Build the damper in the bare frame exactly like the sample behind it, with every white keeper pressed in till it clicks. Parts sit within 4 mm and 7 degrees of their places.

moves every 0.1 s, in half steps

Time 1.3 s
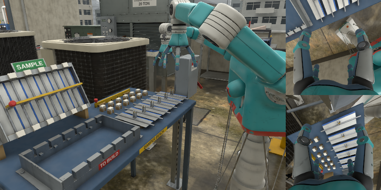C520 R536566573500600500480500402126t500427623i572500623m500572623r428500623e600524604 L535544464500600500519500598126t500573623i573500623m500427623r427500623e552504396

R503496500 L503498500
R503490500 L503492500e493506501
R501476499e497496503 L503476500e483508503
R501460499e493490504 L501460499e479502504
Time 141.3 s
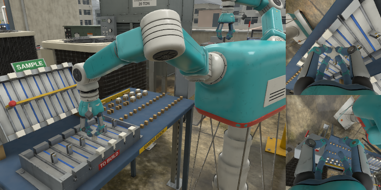C520 R614524546500600500417500444040t500473623i526500623m500526623r474500623e682484566 L454592405501600500443500418020t500516622i514500621m500482623r486500621e509509371

L485502398
L487508408
L493522439499500501500
L497530472
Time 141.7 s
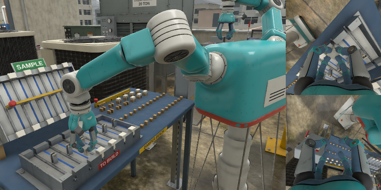C520 R614524546500600500417500444040t500473623i526500623m500526623r474500623e682484566 L452596389500600500443500418020t500516622i514500621m500482623r486500621e513509369

L497520492
L499506499
Li461500460m500544447r540500458
hold
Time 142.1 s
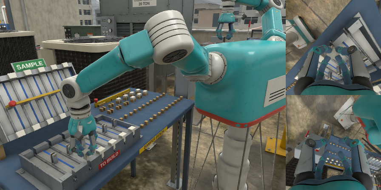C520 R614524546500600500417500444040t500473623i526500623m500526623r474500623e682484566 L451598388500600499443500418020t500516622i514500621m500482622r486500621e512510369

hold
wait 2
L500496503
hold
hold
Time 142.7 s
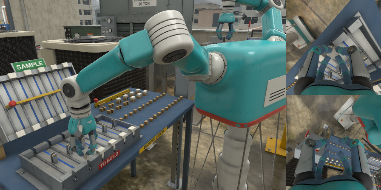C520 R614524546500600500417500444040t500473623i526500623m500526623r474500623e682484566 L451597388500600499443500418020t500516622i514500621m500482622r486500621e512510369

hold
L503506497503500500500
L504514496
L503518497501498501500
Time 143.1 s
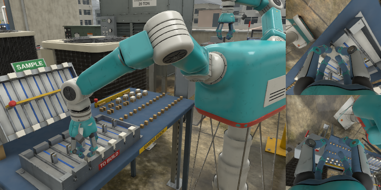C520 R614524546500600500417500444040t500473623i526500623m500526623r474500623e682484566 L452600388500600501443501418020t500516622i514500621m500482622r486500621e512510369

L501520499
L501522499
L500524500e490510501
L500526500e487512501
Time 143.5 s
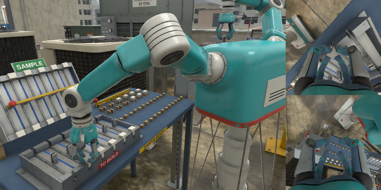C520 R614524546500600500417500444040t500473623i526500623m500526623r474500623e682484566 L452604388500600501443500418020t500516622i514500621m500482622r486500621e510511370

L501526499t500466469i461500461m500544446r540500459
L501528499t500466470i460500456m500544453r541500455
L501522499
L501508499
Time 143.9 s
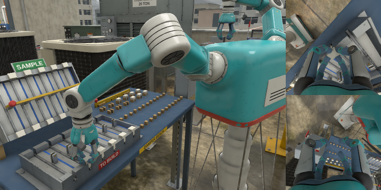C520 R615524546499600500417499444040t500473623i526500623m500526623r474500623e682484566 L452605388499600501444500417020t500516621i513500620m500482621r486500621e509512370

L501496499
L501494499
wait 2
L501496499t500480488i474500482m500529481r527500482
L501498499t500501500i499500500m500501500r501500500
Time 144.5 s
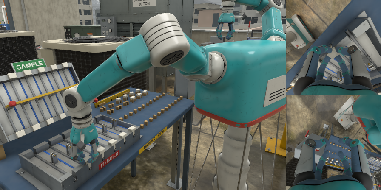C520 R614523546500600500417500444040t500473623i526500623m500526623r474500623e682484566 L452605388500600501443500418022t500516621i514500621m500482622r485500621e510511370

Lt500501500i501500500m500499500r499500500
L501494499t500502500i502500500m500498500r498500500
L500472500t500503499i502500499m500498499r498500499
L503452508t500508500i510500501m500493500r491500500
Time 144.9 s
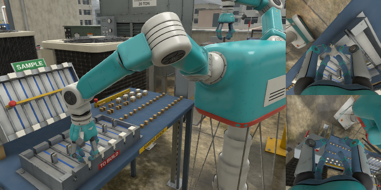C520 R614524546500600500417500444040t500473623i526500623m500526623r474500623e682484566 L452601388500600501444500417028t500520621i517500621m500479622r482500621e511511369

L510452544t500516501i518500502m500485501r482500501e513494496
L516464578i517500502
L517480599t500509501i512500501
L520492607t500504501i507500501m500495500
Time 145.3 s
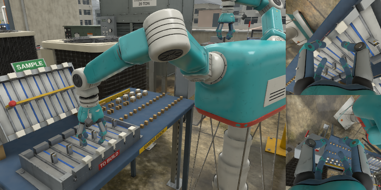C520 R614524546500600500417500444040t500473623i526500623m500526623r474500623e682484566 L455595406499600501444500417057t500535623i534500623m500465623r465500623e511509370

L522498609r497500501
L522498609
L522498609i501500500r499500500e449516531
L522498609e444520537
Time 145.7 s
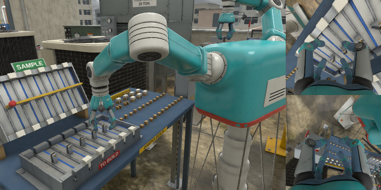C520 R614524546500600500417500444040t500473623i526500623m500526623r474500623e682484566 L459595427499600501443500417060t500536623i536500623m500463623r463500623e501510376

L520498607e441520546
L520498607
L522498609
L522496609
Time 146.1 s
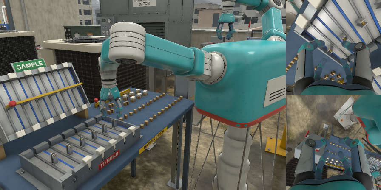C520 R614524546500600500417500444040t500473623i526500623m500526623r474500623e682484566 L463595451499600501444500417060t500536623i537500623m500463623r463500623e488514388

L520496607499502499500
L520498607
L522498609
L522498609
